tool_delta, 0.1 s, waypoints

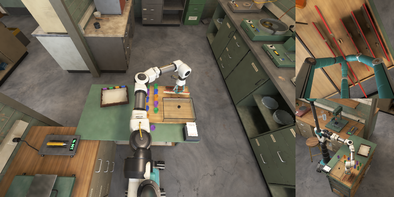R 282 950 655, 0 100 0, 88 0 47, 0, tips 0 -4 198, 7 4 199, -4 2 199. Base. Head -88 58. Camera 1048, 0 85 52, 100 0 0

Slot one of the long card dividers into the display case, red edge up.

R577378451500501500515t500514494i480488491m518490491 B500500500 E503500
